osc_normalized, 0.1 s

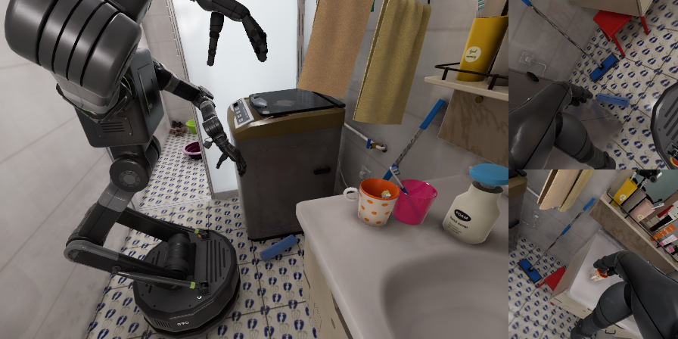R 355 -227 1197, 0 0 -100, 100 0 0, 96, tips 15 -12 123, 21 106 124, 4 106 125, -13 107 122, -28 104 102. L 296 116 696, -24 18 -95, -89 36 29, 96, tips 15 12 123, 21 -106 124, 4 -107 125, -13 -107 122, -28 -103 103. Camera 308 -815 1251, 9 85 -52, 98 -16 -8

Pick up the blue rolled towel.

[0.000, 0.000, 0.000, 0.000, 0.000, 0.000, -1.00, 0.000, 0.000, 0.000, 0.000, 0.000, 0.000, 0.000, 0.000, 0.000, 0.000, 0.000, 0.000, 0.000, 0.000, 0.000, -0.007, 0.010, -0.109, 0.049, -0.020, -0.108, -1.00, 0.000, 0.000, 0.000, 0.000, 0.000, 0.000, 0.000, 0.000, 0.000, 0.000, 0.000, 0.000, 0.000, 0.000, 0.000]
